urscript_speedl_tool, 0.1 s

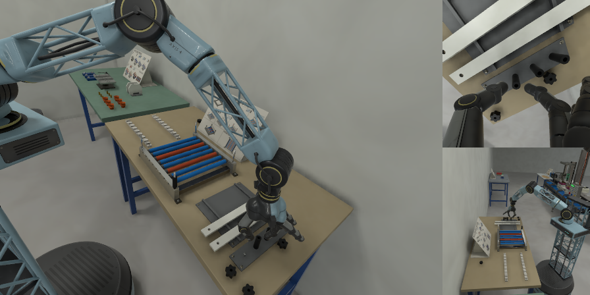R 188 595 432, 6 100 0, 99 -6 11, 32, tips 0 -29 176, 30 125 157, 0 27 178, -30 125 157. Base. Camera 1519, 6 53 84, 99 -10 0

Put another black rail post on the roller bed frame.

speedl(in_tool([0.000, 0.001, 0.049, 0.00, 0.00, 0.00]), a=5)
rq_move(214)
set_thumb([0.000, 0.015, 0.000])
set_index([0.000, 0.000, 0.000])
set_middle([0.000, -0.020, 0.000])
set_ring([0.000, 0.000, 0.000])
set_base([0.000, 0.000, 0.00])
